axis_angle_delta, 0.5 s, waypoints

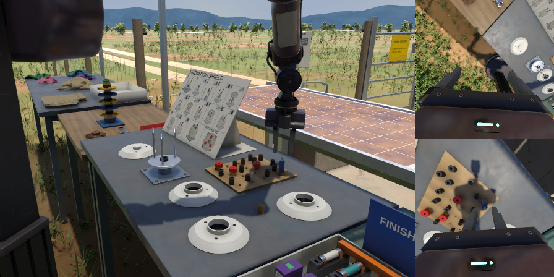R 455 -484 91, 0 0 -100, 9 -100 0, 34. L 462 316 443, 0 0 -100, 0 -100 0, 110. Base. Camera -511 -593 440, 89 32 -32, 34 -94 0

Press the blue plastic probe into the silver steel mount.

right position: -0.1 0.2 -1.6; rotation: 0.35 0.93 -0.02 0.3
left position: -0.1 0.1 0.1; rotation: -0.80 -0.60 -0.05 0.1
